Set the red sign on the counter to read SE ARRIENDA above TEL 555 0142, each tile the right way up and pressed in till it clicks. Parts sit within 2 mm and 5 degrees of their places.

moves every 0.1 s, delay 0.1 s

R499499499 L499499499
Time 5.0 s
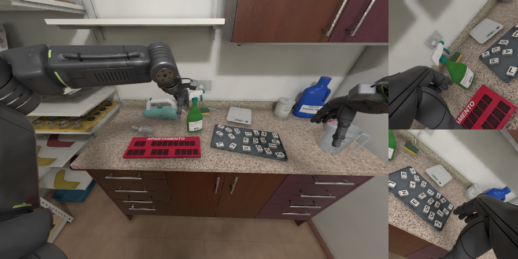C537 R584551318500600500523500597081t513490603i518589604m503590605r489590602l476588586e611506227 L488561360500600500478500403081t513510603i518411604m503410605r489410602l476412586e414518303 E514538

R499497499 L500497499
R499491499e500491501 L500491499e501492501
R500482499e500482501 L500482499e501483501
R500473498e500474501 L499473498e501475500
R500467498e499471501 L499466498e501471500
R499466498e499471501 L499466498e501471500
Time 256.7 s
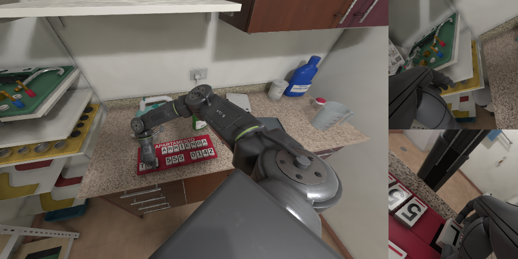C548 R452645326500600500525500403023t513515591i513563591m505538553r491536547l482535543e507566340 L388557296500600500567500426081t513510603i518411604m503410605r489410602l476412586e392514203 E459548

hold
hold
R502500500
hold
R502500500
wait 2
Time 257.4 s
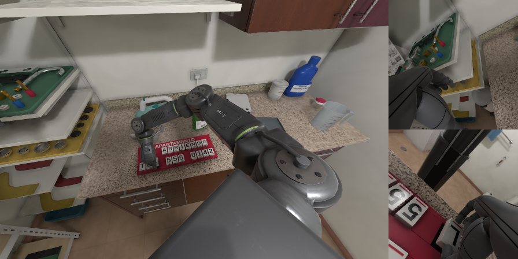C548 R452645327500600500525500403023t513515591i513563591m505538553r491536547l482535543e508566340 L388557296500600500567500426081t513510603i518411604m503410605r489410602l476412586e392514203 E459548

R501503500
R501507500
R501509499
R501509499
R501508499
R501508499
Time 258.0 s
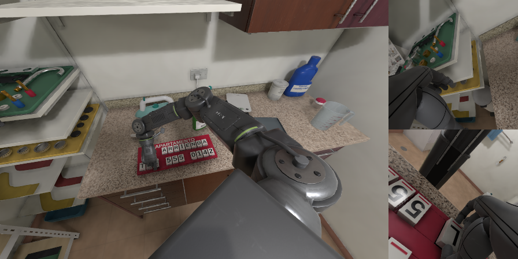C548 R452648327500600500525500403023t513515591i513563591m505538553r491536547l482535543e507568339 L388557296500600500567500426081t513510603i518411604m503410605r489410602l476412586e392514203 E459548

R501508499
R501508500
R502507500
hold
hold
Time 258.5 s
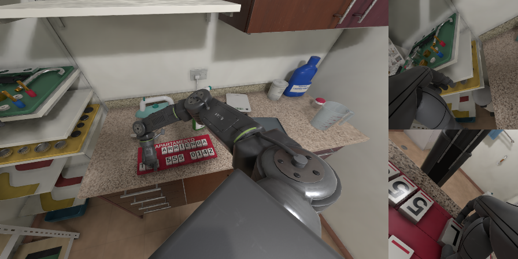C548 R452650327499600501525501403023t513515591i514563591m505538553r491536547l482535543e506570339 L387557296500600500567500426081t513510603i518411604m503410605r489410602l476412586e392514203 E459548

R501502500t501512497i502488497
R502499500t500504499i500496499
R502498500t500499500i500501500
Rt500498500
R501498500t499497500i500501500
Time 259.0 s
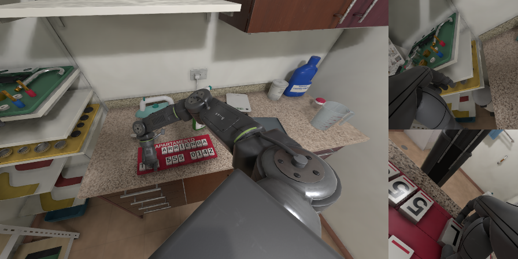C548 R452649327500600500525501403024t513514591i513564591m505538553r491536547l482535543e507569339 L387557296500600500567500426081t513510603i518411604m503410605r489410602l476412586e392514203 E459548

R501496500t499497500i500502500
R501490500t499494502i499505501m500500501r500500501l500499501
R501482499t500495501i499506500m500499504r500498503l500500502e501488503
R501475499t501498500i500503500m500498506r500499505l500499503e501480504
R501472499i500501500m500499506r500499503l501498505e500476504
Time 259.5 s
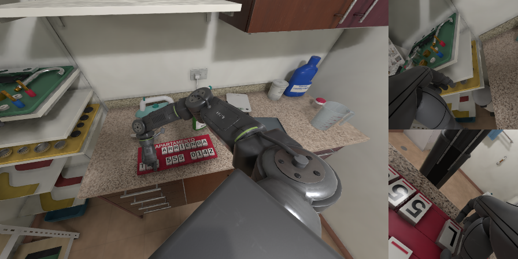C548 R452647327500600500525500403032t512509592i513569592m505538554r491535548l481535544e508568340 L388557296500600500567500426081t513510603i518411604m503410605r489410602l476412586e392514203 E459548

R502479499m500500505r500500502e499480502
Rr500500502l500500502e499491501
Rm500500502l500500501
Rr500500502l500500501
hold
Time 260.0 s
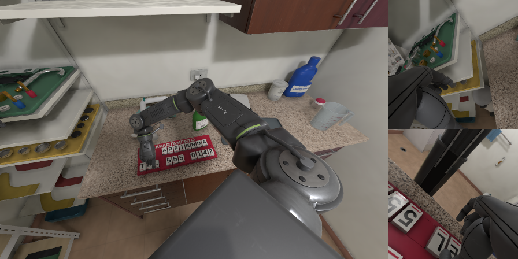C548 R452640327500600500525500403032t513509591i513570592m505537561r491534553l482533548e508561341 L388558296500600500567500426081t513510603i518411604m503410605r489410602l476412586e392514203 E459548

Rr500500502l501500501
Rt503501501i500502501m500500501
Rt523513504i500515504m499499513r500498505l500500501
Rt540531498i502534500m498524538r499506528l500499511
Rt542549485i507541492m498568537r496540545l494517534
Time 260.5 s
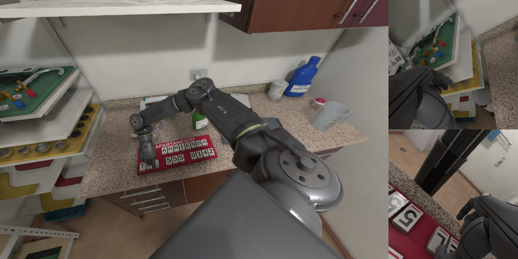C548 R452640327500600500525500403030t527515595i512579595m505535570r491532558l482533550e508561341 L388557296500600500567500426081t513510603i518411604m503410605r489410602l476412586e392514203 E459548

Rt522557473i508530489m499585513r494578529l484553532
Rt495552471i507515491m500565489r495577502l483569509
Rt487532481i504506495m501529485l487551490
Rt490513492i501499501m500507494r500516489l496520488
Rt495496504i495481515m500483510r500497502
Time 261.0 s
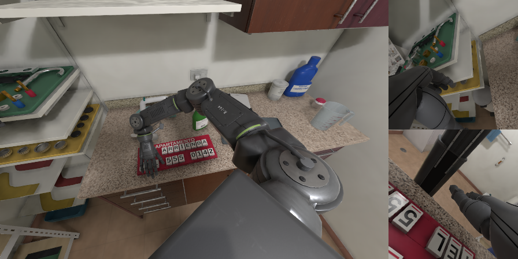C548 R452640327500600500525500403024t552584563i522618584m504623591r485615588l465598577e508561341 L388557296500600500567500426081t513510603i518411604m503410605r489410602l476412586e392514203 E459548

Rt493482511i492455523m499442512r502462514l501486508
Rt484470511i494434518m501420484r505427498l510451508
Rt475463502i498442506m502436462r506428466l516436483
Rt476471495m502471462r504457459l513452467
Rt484481495i501487497l508482468
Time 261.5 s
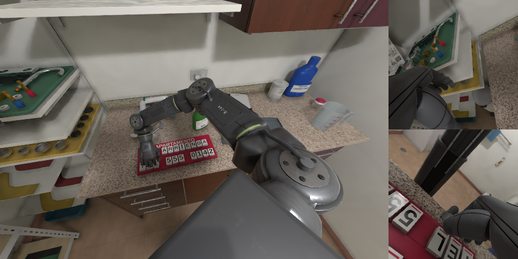C548 R452640327500600500525500403000t530552573i514549607m505539574r491537575l476539574e508561341 L388557296500600500567500426081t513510603i518411604m503410605r489410602l476412586e392514203 E459548

Rt492490498i500497499m500499493r500499492l503498486
Rt497498497i500497499r500500495l501500495
R502501500500503500500t499499499i500499500r500500496
R504503501500508500500t499499499
R507504501500516500500t499499499i500499500
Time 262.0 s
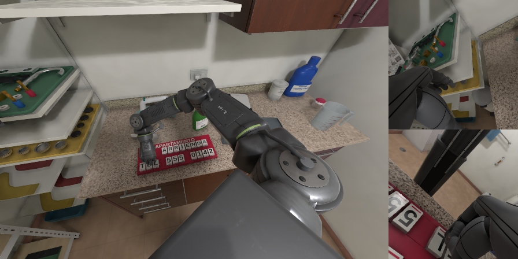C548 R453640327500600500524500403000t519537570i514541605m505537562r492533557l481533550e508561341 L388557296500600500567500426081t513510603i518411604m503410605r489410602l476412586e392514203 E459548

R510503502500524500500t499500498i500499500
R513501503500530500500t499500498e532497510
R515500504500535500500e537493510
R516499505500538500500e540491509
R516499504500539500500e543491507
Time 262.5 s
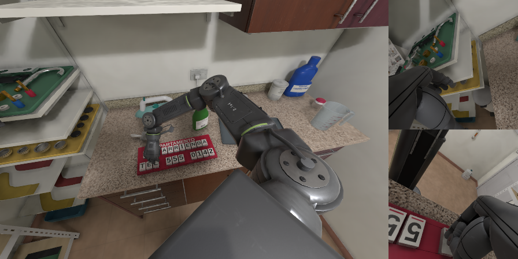C548 R457641328500600500485500401000t518537568i514540605m505537562r492533556l481533550e519561345 L388557296500600500567500426081t513510603i518411604m503410605r489410602l476412586e392514202 E459548

R516499504500539501500e542491505
R516499504500539501500e542495503
R516500504500539501500e541495501
R516502504499539500500
R515503504499537500500e529494499
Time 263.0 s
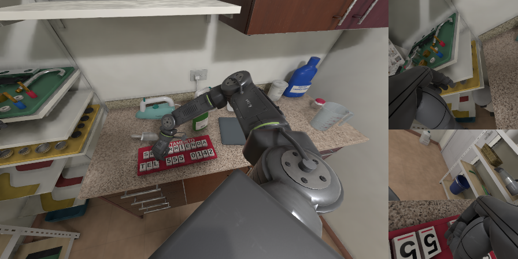C548 R463643331500600501434501425000t518537568i514540605m505537562r492533556l481533550e537558347 L388558296500600500567500426081t513510603i518411604m503410605r489410602l476412586e392514203 E459548

R514503503499534500500e526496498
R511503502500527500500e519498498
R508504501500520500500e510497499
R505506500500512500500e502499500
R502508499500506500500e499504500
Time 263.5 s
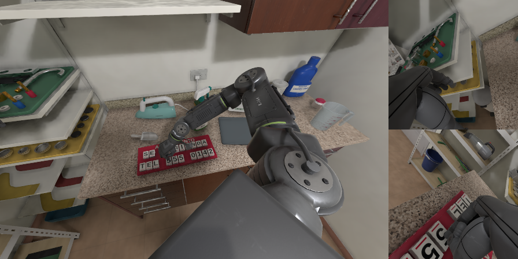C548 R468644332500600500409500459000t518537568i514540605m505537562r492533556l481533550e547555347 L387558296500600500567500426081t513510603i518411604m503410605r489410602l476412586e392514203 E459548

R500509499e501511499
R500512499e501514499
R502513499
hold
hold
